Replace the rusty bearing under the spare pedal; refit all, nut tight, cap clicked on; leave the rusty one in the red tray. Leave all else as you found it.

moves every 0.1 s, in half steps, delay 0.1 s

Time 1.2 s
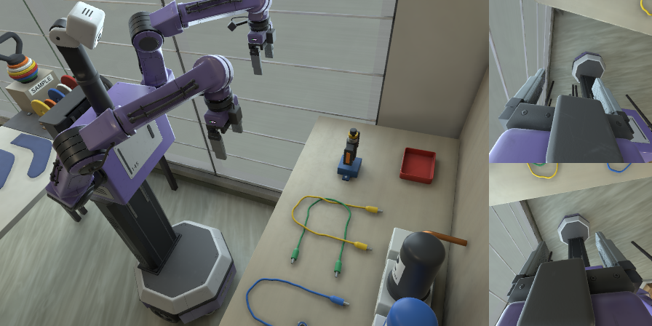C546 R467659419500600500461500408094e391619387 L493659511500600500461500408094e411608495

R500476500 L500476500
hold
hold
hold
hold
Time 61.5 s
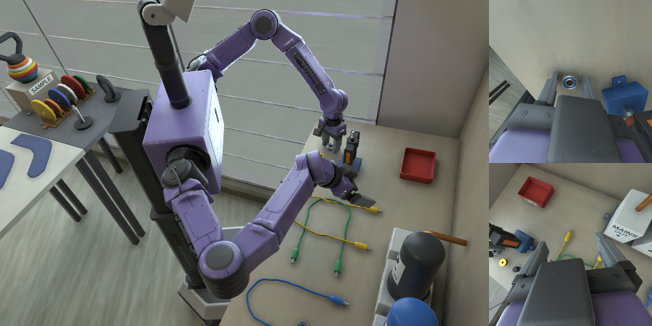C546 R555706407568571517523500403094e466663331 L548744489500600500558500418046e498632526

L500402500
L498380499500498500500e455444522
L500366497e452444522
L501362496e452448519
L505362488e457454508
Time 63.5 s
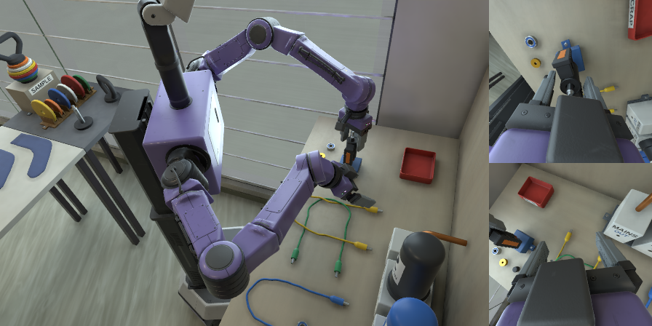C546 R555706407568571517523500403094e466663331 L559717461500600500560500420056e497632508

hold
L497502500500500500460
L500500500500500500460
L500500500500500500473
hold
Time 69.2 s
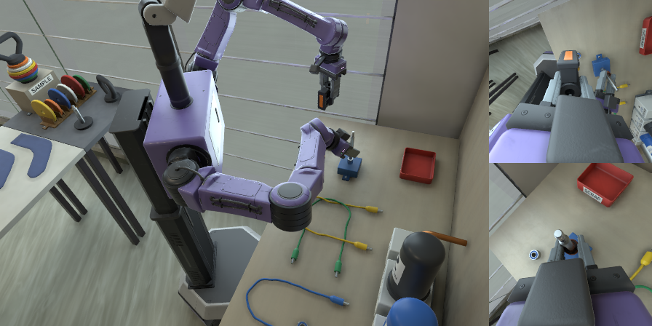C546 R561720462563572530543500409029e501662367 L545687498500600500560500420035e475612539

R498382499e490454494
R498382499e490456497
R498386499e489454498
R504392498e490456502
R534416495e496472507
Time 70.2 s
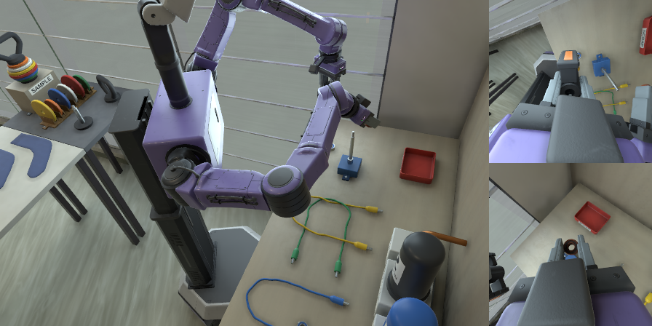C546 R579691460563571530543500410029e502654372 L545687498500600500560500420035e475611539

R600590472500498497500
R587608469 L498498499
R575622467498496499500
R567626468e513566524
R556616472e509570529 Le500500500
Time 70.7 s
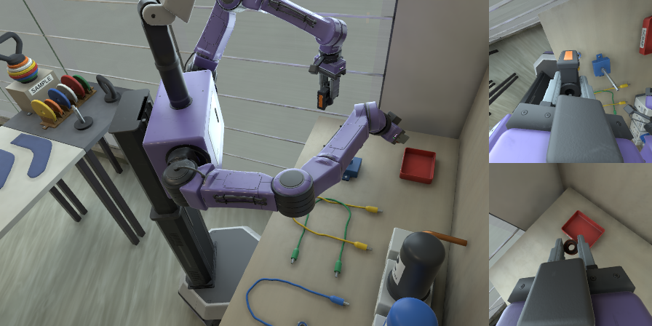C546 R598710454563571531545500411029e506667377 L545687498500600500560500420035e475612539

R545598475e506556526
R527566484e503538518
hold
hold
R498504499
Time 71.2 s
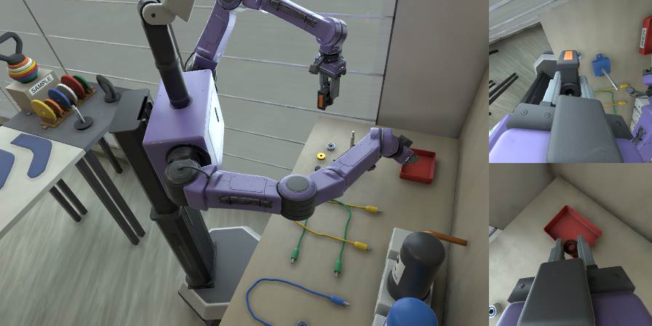C546 R606726450563571532545499411029e506674381 L545687498500600500560500420035e475611539

hold
hold
hold
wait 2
R515506507
R534514516
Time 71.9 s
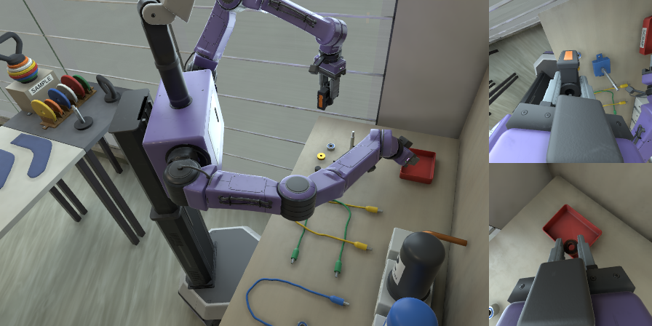C546 R606726451563571532545499411029e506675381 L545687498500600500560500420035e475611539

R551530523
R560540528
R554554526
R538562520501500498500
R518562510
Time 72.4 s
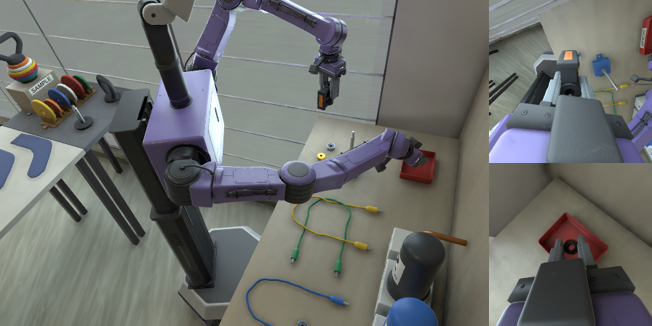C546 R617735455563571532546500411029e507682402 L545687498500600500560500420035e475611539

R504550501
R498534499
R498518499e497512510
R502514501500500500512e489510556
R504506501e490502552
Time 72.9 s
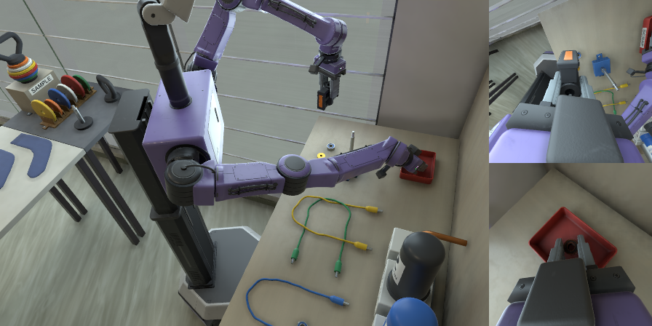C546 R618741456564570532546500411037e505686410 L545687498500600500560500420035e475611539

R500504503e495498540
Re498498514
hold
hold
hold
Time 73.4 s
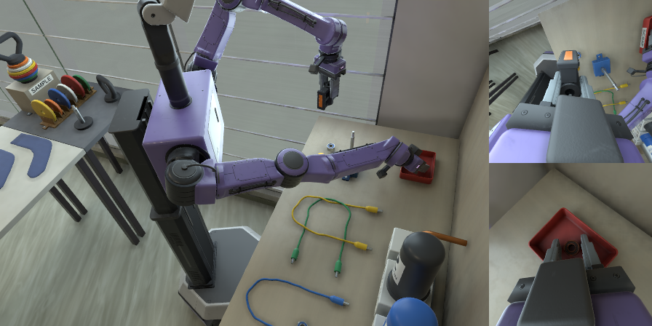C546 R618742456563570532546500411040e504685415 L545687498500600500560500420035e475611539

hold
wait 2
R501490498e505500485
R501478498
R501460498
R497444497500500500516
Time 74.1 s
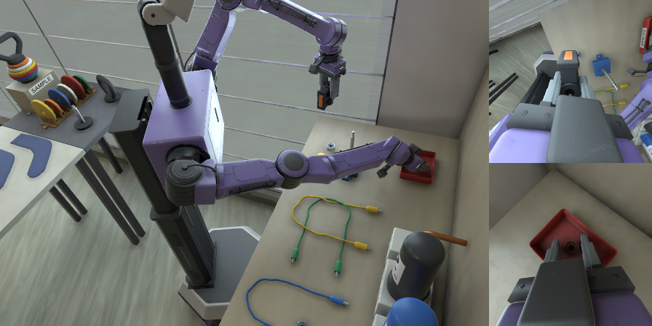C546 R618740456563571532546500411041e505685411 L545687498500600500560500420035e475611539

R486424485
R469414468500498500500
R446432440
R423464418500496500500
R407490402
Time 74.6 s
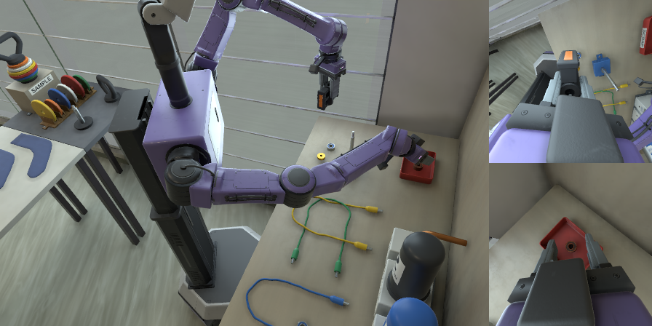C546 R613726450563570532546499411057e506681385 L545687498500600500560500420035e475611539

R401504397500496503500e445502340
R400506396500496503500
R402506396
R402506396500496500500
R404508397
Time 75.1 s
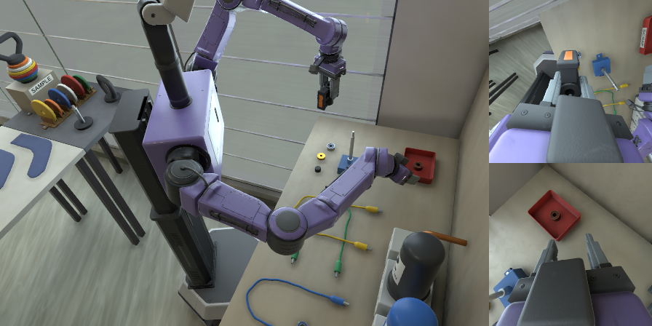C546 R594726429563570533548499412057e493680354 L545687498500600500560500420035e475611539

R404508397502496501500e406492398
R404508397e398494407
R404508397500496503500
R404506397499496502500
R405506395
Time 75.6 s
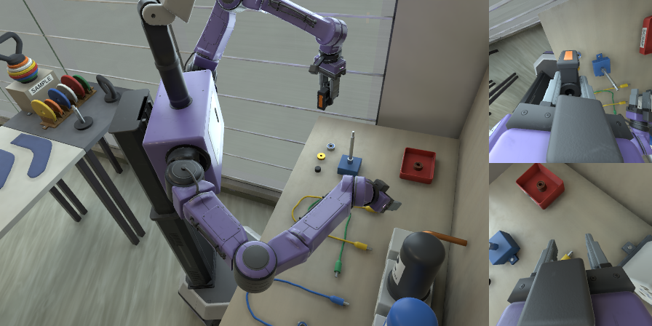C546 R574727408562571535549500413057e472678335 L545687498500600500560500420035e475611539

R405506395500496500500
R404508394
R404508394
R405506395500496500500
R405506395
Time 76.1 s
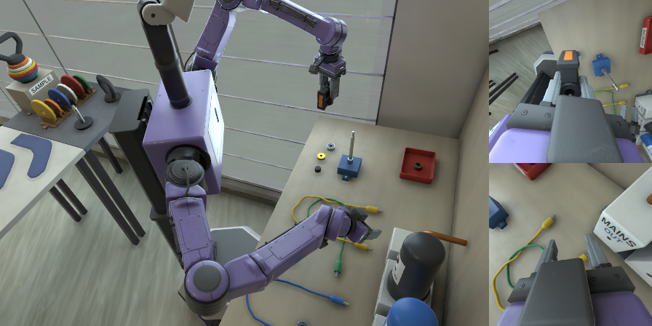C546 R554729387561571536551500414057e447672325 L545687498500600500560500420035e475611539

R405506395500496500500
R405506395
R405506395500498500500e386466513
R405504395500496500500
R407506394
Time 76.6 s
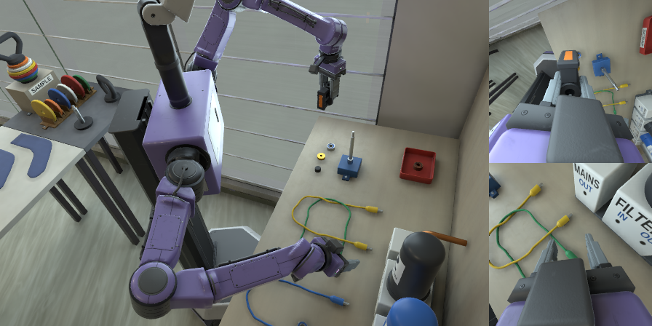C546 R535730366560571537553500415057e422666326 L545687498500600500560500420035e475611539

R407506394
R407506394500498500500
R407506394500496500500
R405506395
R405506395
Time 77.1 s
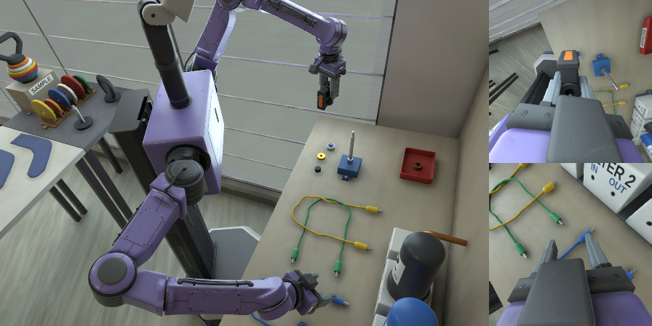C546 R515732344559571538555500416057e402665333 L545687498500600500560500420035e475611539

R410506399500498500500
R419504410500498500500
R444504439
R470502467500498500500
hold
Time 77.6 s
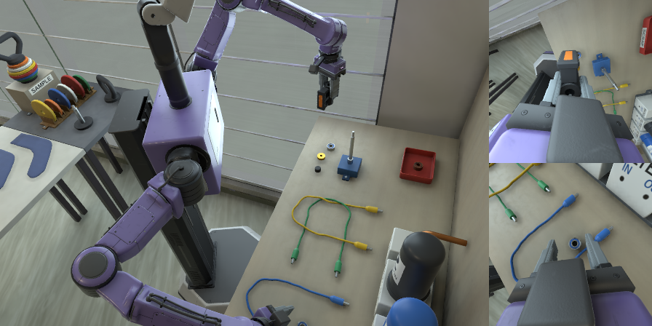C546 R499733327559571539556500417057e394668338 L545687498500600500560500420035e475611539

hold
hold
hold
hold
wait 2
R506506502500492500486
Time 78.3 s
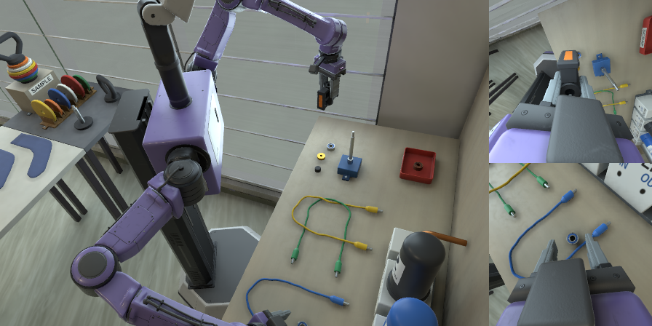C546 R499733326559571540556500417057e394668338 L545687498500600500560500420035e475611539

R510512503500484500500
R515520505500476500500
R518526507500474500500
R518530510500480500500
R518534513
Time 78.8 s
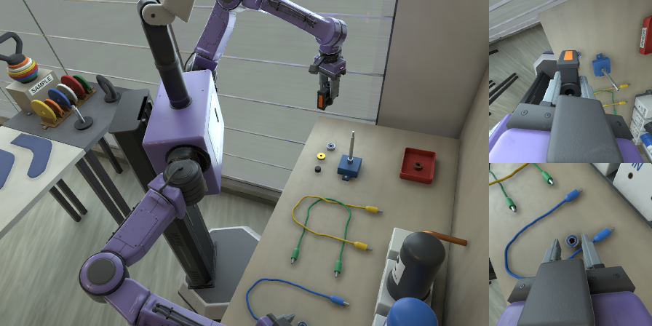C546 R501737327552571548567500426043e400670334 L545687498500600500560500420035e475611539

R517534514
R515530516
R509520511
hold
R502504501
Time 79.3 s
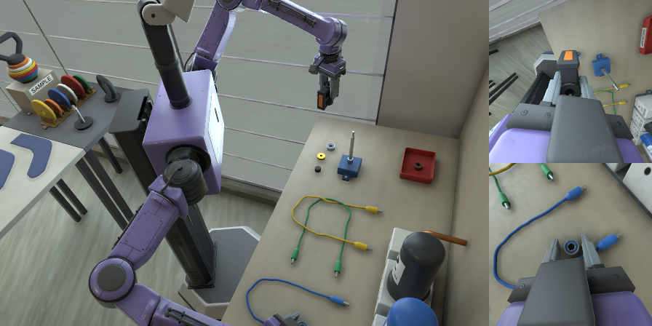C546 R504742329551571548569500427043e404671332 L545687498500600500560500420035e475611539

R500500500500500500468
hold
hold
hold
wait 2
R502474501500502500500
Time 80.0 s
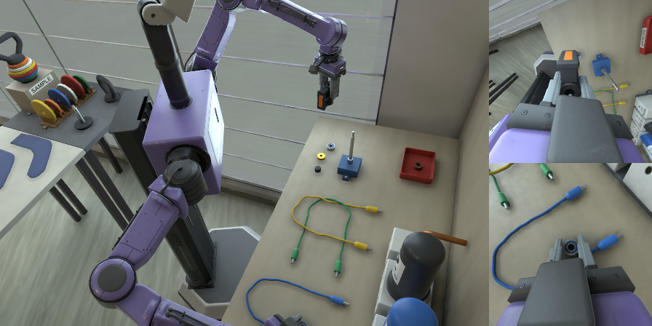C546 R504742329551571549569500427029e404671332 L545687498500600500560500420035e475611539

R505446507500504500500
R517416523500506500500
R535402546500506500500
R552408571500508500500
R568422590500508500500
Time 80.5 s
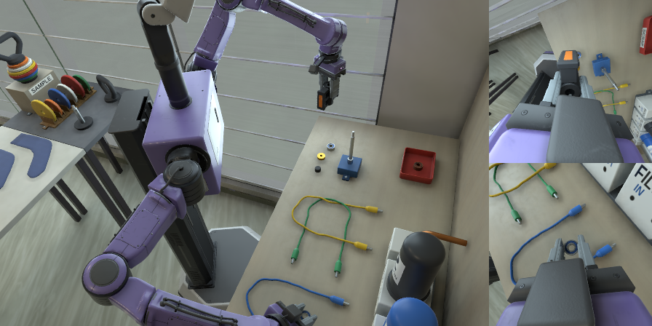C546 R509727335553571546566500424029e402668333 L545687498500600500560500420035e475611539

R576436602501508498500
R581444606501508498500
R581446609501508498500
R581448609501508498500
R580448610501508498500
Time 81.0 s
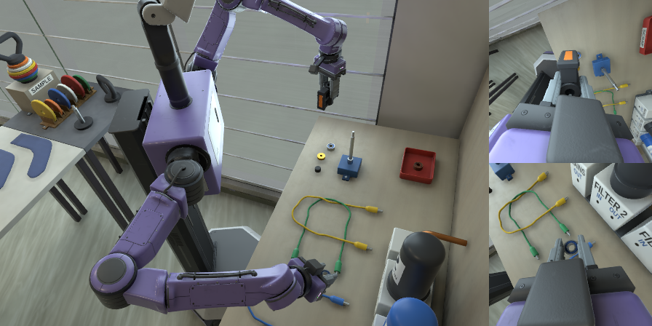C546 R525715356556571543561500421029e412664329 L545687498500600500560500420035e475611539

R578448612501508498500
R576448615500508500500
R573450615500508500500
R569452619501508498500
R565454621500510497500
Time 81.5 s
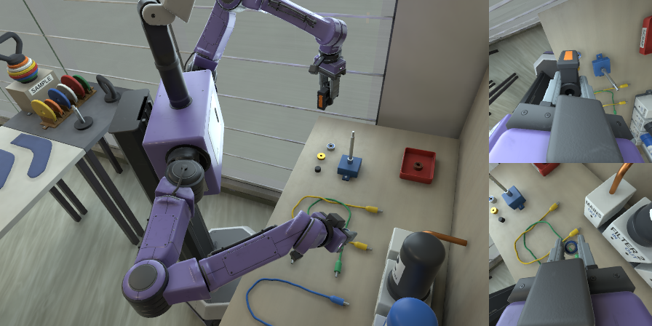C546 R541705380558571540557500418029e432667325 L545687498500600500560500420035e475611539

R559454624500510497500
R552456626501508498500
R546460631501508498500
R539466633501508498500e632516539
R531470637500508500500e632514549
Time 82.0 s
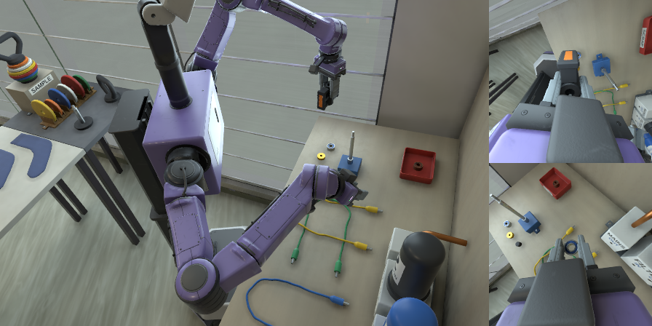C546 R552697406560571537552500415029e459671328 L545687498500600500560500420035e475611539

R525472640500508500500e630512561
R522474640501508498500e627504577
R521478642501508498500e620498584
R521482642501508498500e614494597
R518486642500508500500e604488602
